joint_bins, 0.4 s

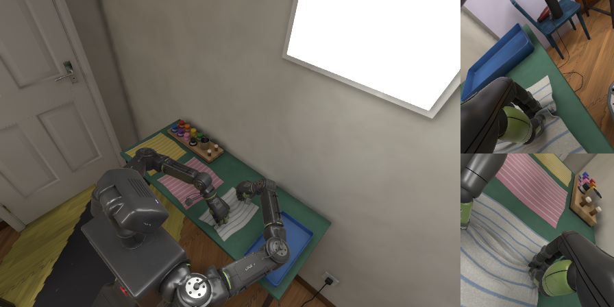R joints 72 18 -76 65 99 -64 -52, 541 -3 17, 1 0 -100, 1 100 0, 0, tips 18 47 120, 21 58 127, 4 55 125, -13 48 122, -28 50 109. L joints 68 35 -83 112 81 -55 -17, 369 -1 16, 0 -1 -100, -1 100 -1, 0, tips 17 -47 120, 19 -60 127, 4 -54 123, -13 -51 122, -28 -52 109. Torso joints 334. Base. Camera -57 -393 1076, 54 44 -72, 67 -74 5

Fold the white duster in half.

133 131 130 135 128 124 135 0 127 123 132 128 131 131 128 129 129 128 128 128 128 128 128 133 129 132 133 131 123 133 0 127 133 132 128 125 130 128 127 128 128 130 128 129 129 128 128 128 128 128
